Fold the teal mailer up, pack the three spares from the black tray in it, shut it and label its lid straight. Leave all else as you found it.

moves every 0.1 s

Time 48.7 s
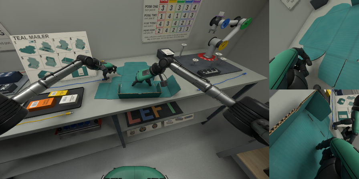C545 R512601358498595533400498499073t515486622i515605624m506543574r490540565l479539559e589563282 L459602380508599513447515417030t515484607i516421607m506457575r491460565l478461559e405557280 E500536

L505519502
L509509502
L512507502t501501500
Ri504488503 L513507502
Rt508514504 L509507502t503501500
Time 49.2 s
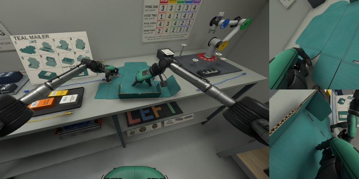C545 R512601359498594533400498499073t514486622i515604624m506543574r490540565l479539559e589563283 L462605381508599513447515417030t513484607i516421607m506457575r491460565l478461559e408559281 E500536

hold
Lt506500500
Lt507500500
Ri504487503
Rt507514503 Lt508500500
Lt509500500
hold
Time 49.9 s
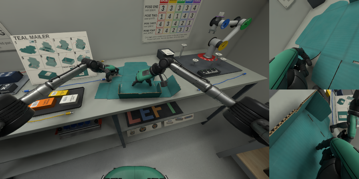C545 R512601359497594533400498499074t514485622i515604624m506543574r490540565l479539559e590564283 L463605381508599513447515417031t513485607i516421607m506457575r491460565l478461559e408559281 E500536

Rt507514504 Lt509500500
hold
Lt510500499
Ri505487504
Lt510499499
Rt506514504
Lt510499499
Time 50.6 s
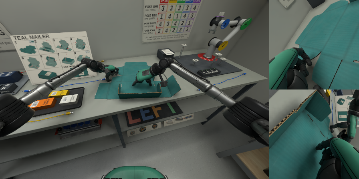C545 R512601359497594533400498499074t514485622i515604624m506543574r490540565l479539559e590564282 L462605381507599513446515417030t515484607i516421607m506457575r491460565l478461559e408559281 E500536

hold
Lt510500499
hold
Lt510500499
hold
Rt505514503
hold
Rt505513503 Lt511500499
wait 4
Lt510500499
hold
hold
hold
Lt509500499
L510504501
L511497502
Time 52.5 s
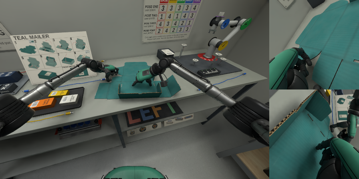C545 R512601358498595533400498499073t514486622i515605624m506543574r490540565l479539559e590563282 L462605381507599513446515417030t515485607i516421607m506457575r491460565l478461559e408559281 E500536

L513488502500499498500
L515481502502499497500t509500499
L514480502504500498500t504500499
L510482504505502497500t494500500
L513482504506505496500t493500500
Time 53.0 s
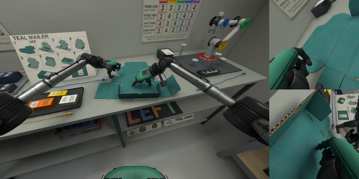C545 R512601358498595533400498500071t514488623i516604624m506543574r490540565l479539559e589563282 L468595382512597519445522419030t520484607i516421607m506457575r491460565l478461559e407557281 E500536

L517484503507506495500t495500500
L521488503507507494500
L526497505506509494500e508504504
L530504506504509496500
L532507506502506498500
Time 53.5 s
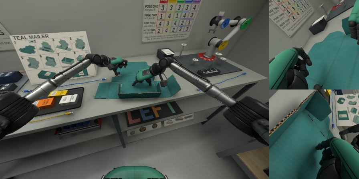C545 R512601358498595533400498500071t514488622i516604624m506543574r490540565l479539559e590563282 L481590383523594526437535431030t516484607i516421607m506457575r491460565l478461559e411559283 E500536

L531508505499502500500
Ri504487503 L528514505495500504500
L525519505492499507500
L521523505491500508500
L515525504492500508500
